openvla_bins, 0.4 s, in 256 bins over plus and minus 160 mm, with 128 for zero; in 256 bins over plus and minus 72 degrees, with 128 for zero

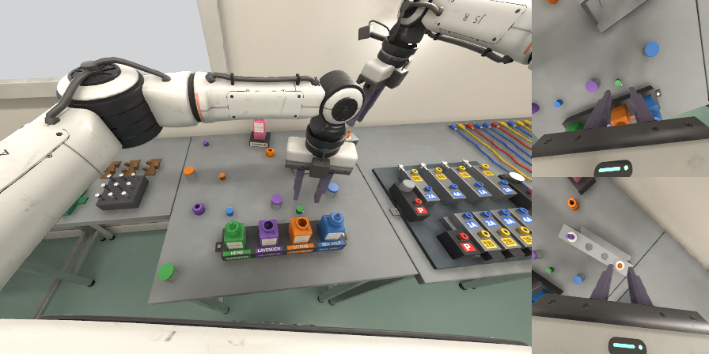R 272 -177 551, -8 55 83, 81 -46 38, 32. L 106 48 470, 0 65 76, 99 13 -10, 42. Base. Camera 487, 0 -64 -77

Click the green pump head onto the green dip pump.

128 128 128 128 128 128 64 124 140 149 129 122 121 83 128 128 128
